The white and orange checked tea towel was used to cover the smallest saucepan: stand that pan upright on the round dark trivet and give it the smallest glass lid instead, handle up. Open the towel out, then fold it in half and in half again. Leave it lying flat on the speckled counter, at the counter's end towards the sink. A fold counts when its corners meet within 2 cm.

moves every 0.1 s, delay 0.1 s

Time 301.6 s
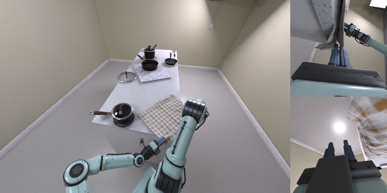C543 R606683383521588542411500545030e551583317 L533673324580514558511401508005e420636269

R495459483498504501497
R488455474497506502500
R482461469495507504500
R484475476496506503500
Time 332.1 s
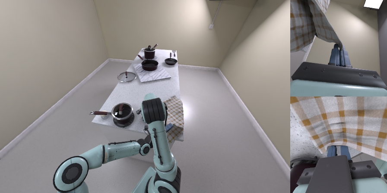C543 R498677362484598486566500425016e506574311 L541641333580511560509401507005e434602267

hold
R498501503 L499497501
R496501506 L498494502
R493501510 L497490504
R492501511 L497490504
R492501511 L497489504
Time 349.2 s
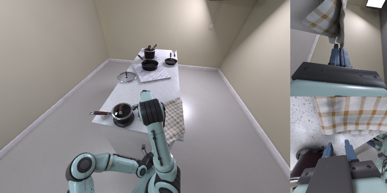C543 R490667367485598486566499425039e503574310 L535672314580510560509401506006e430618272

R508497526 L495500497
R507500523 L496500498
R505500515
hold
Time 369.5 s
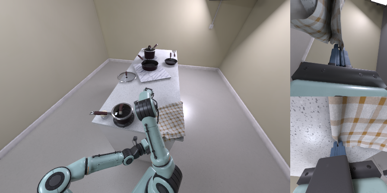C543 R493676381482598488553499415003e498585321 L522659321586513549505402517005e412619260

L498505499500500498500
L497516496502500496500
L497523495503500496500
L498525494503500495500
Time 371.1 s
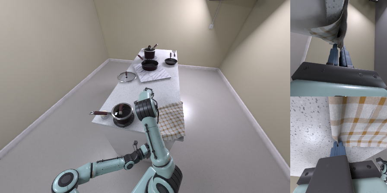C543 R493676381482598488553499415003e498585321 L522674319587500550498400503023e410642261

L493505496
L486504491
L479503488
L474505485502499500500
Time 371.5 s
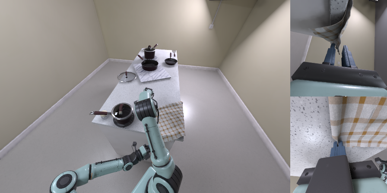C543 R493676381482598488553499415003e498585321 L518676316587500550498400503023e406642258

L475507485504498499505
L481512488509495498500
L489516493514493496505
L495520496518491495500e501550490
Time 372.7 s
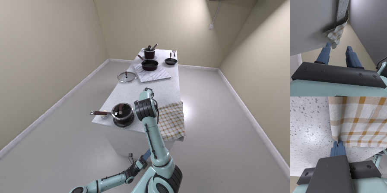C543 R493676381482598488553499415003e498585321 L510693312568456559488415449049e413680249

L504514509519494491504e540524517
L504515508518494491500e547515527
L504515508518494491500e557497542
L503512506515495493500e560484548
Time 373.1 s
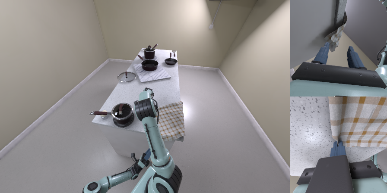C543 R493676381482598488553499415003e498585321 L511698315558437551484429431053e428686257

L502506506512496495500e557478544
L501501504507497497500e538484527
Le519492512
hold
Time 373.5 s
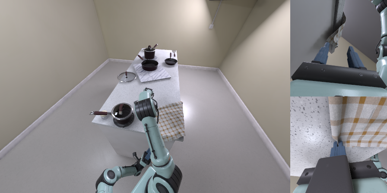C543 R493676381482598488553499415003e498585321 L512699316553429545483439423053e443680268

hold
hold
hold
L503500503500500501504e506497504
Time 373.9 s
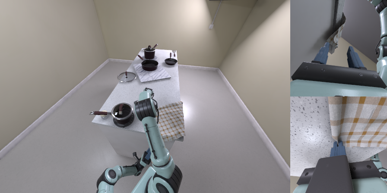C543 R493676381482598488553499415003e498585321 L511699316553429546483438423053e443680268

L507500506500501501506e511495506
L512500510501501502500e520492510
L514499513501502502500e524490511
L515498514e529489512
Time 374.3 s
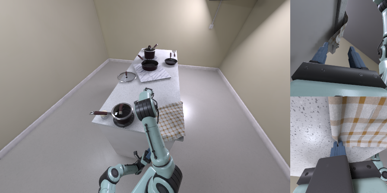C543 R493676382482598488553500415003e498585321 L514699319555429545484439423059e448678271

L514498514e531488511
L513497512e529489509
L510497510e525490507
L506498507e517493504
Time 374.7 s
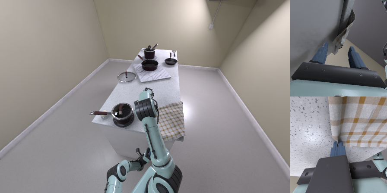C543 R493676382482598488553500415003e498585321 L519698324556430544483439423059e458674275

Le510496502
hold
hold
hold
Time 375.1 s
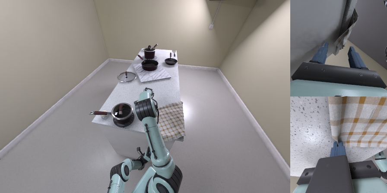C543 R493676382482598488553499415003e498585321 L520698324556430544483439423059e461673275

L499496500
L500491500502499499500e495497501
L500486500503499498500e492496501
L500484499504499498500e491496501
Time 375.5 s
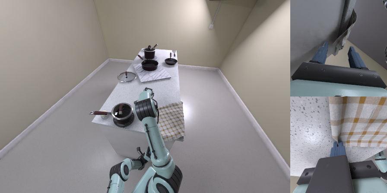C543 R493676381482598488553499415003e498585321 L520696324555428543483440422059e460672275

L498485495504499498500e492495502
L497488489504499498500e490497501
L497492485503499498500e488500499
L497493483503499498500e485503497
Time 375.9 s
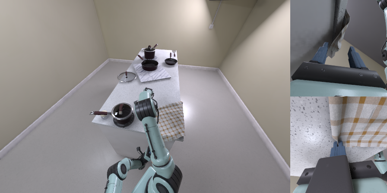C543 R493676381482598488553499415003e498585321 L519691321552425541483444419059e456671276

L497492484503499498500e485502497
L498490486503499498500e488501498
L500488492e491498500
L503489498501500499500e492499499
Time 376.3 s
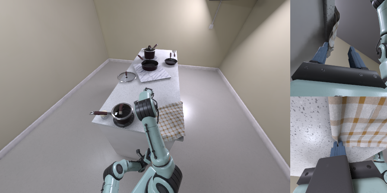C543 R493676381482598488553499415003e498585321 L518688317550423539483447417059e452671275

L505489503e493500499
L506489505e496499500
L506489506e498497501
L506489506e501495503
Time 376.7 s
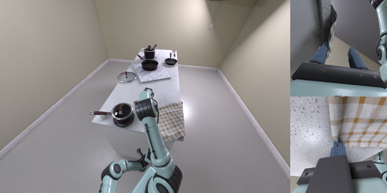C543 R493676381482598488553499415003e498585321 L520684318550423539483447417059e450671275

L506490505
L505491505
L503495503
hold
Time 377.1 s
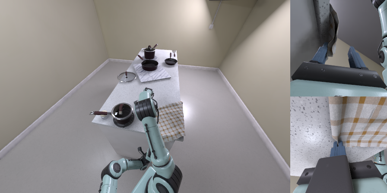C543 R493676381482598488553499415003e498585321 L522681320550423539482447417059e451669276

hold
hold
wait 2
L498503498
L495507496
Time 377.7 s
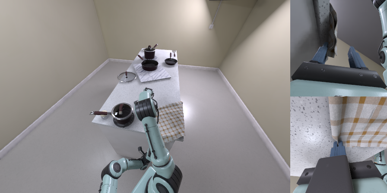C543 R493676381482598488553499415003e498585321 L522681320550423539482447417059e451669276

L493511493
L491512492
L491508490501500499500
L492502489502499498500
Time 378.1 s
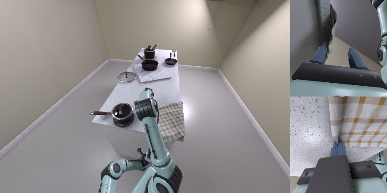C543 R493676381482598488553499415003e498585321 L520685317550423539482447417059e449671275

L494494487504499497500
L495488487505499497500e492500498
L496483488504499497500e487499497
L497481491503499498500e485496498
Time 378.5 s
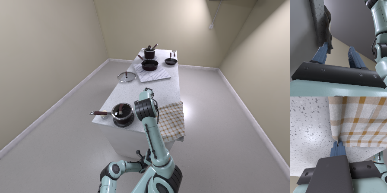C543 R493676381482598488553499415003e498585321 L518683313547420536482451415059e447671274

L498479493
L499480496
L501485503
L504492508
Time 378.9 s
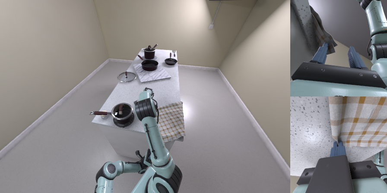C543 R493676381482598488553499415003e498585321 L517676311546418535482453414059e443668274

L506496513
L506498515
L506499515
L505499513
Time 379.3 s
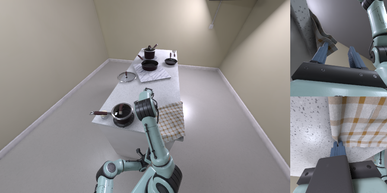C543 R493676381482598488553499415003e498585321 L518675315546418535482453414059e445667275

L504500508
hold
hold
hold
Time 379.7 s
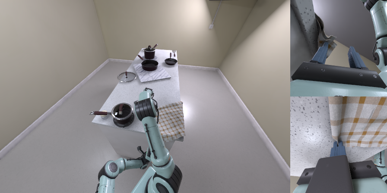C543 R493676381482598488553499415003e498585321 L520674318546418535482453414059e447668275

L501500503
L502500507
L504500510
L504500510
L503500507497500501500
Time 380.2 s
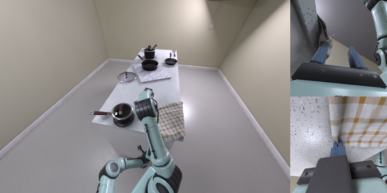C543 R493676381482598488553499415003e498585321 L521674320546418535482453414059e448668276

L501499503494501502500
L500499500489501504500
L500498499485501505500
L501499499481501506500
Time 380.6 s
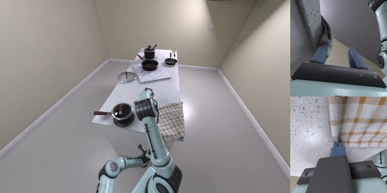C543 R493676381482598488553499415003e498585321 L521674321548423541482446418059e444665276

L501498499480502506500
L501498499480502507500
L501498499480503506500
L502497500480503506500
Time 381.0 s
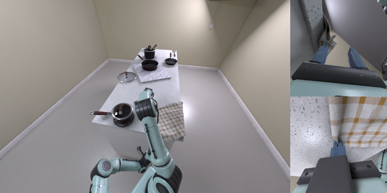C543 R493676381482598488553499415003e498585321 L522673321554438556486427433059e436656276

L502497500481503506500
L501498500484502505500
L501499500488502504500
hold
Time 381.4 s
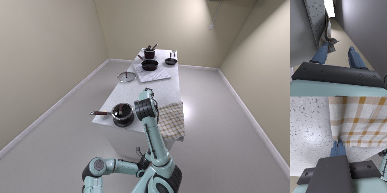C543 R493676381482598488553499415003e498585321 L522673321560455566489414451059e431648275

hold
hold
L499501498502500500500
L498503495504500499500
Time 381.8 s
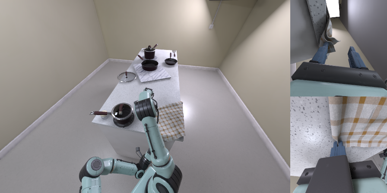C543 R493676381482598488553499415003e498585321 L522673321561458567490412454059e431647275

L496506493507500498500
L495508492510500498500
L495510491511500498500
L495510490511500498500
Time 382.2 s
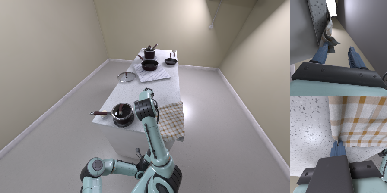C543 R493676381482598488553499415003e498585321 L521674319560451563489416447059e432652275

L496509491509500498500
L497506493508500498500
L498504495
hold
